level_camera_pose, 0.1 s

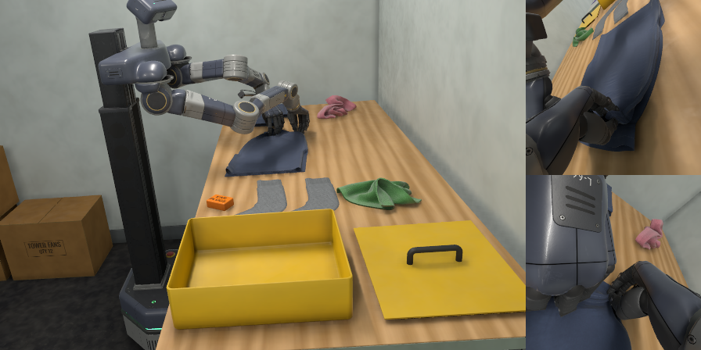R 92 621 1998, 0 100 0, 39 0 92, 0, tips 15 50 119, 20 60 126, 3 58 125, -13 53 122, -28 55 109. L -14 621 2006, 3 100 -5, -35 6 93, 0, tips 14 -50 119, 25 -57 125, 3 -57 124, -13 -54 122, -28 -55 109. Base. Camera 639, -3 38 93, 100 8 0
R523655749500600500539500592000t500500500i500500500m500500500r500500500l500500500 L496655752503600495465506593000t500500500i500500500m500500500r500500500l500500500 B500500500

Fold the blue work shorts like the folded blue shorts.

R523656749500600500539500592000t506525484i500476488m501488494r500499500l500499500 L496656752502600495464505593000t507473483i495522490m502512495r501503499l500501500
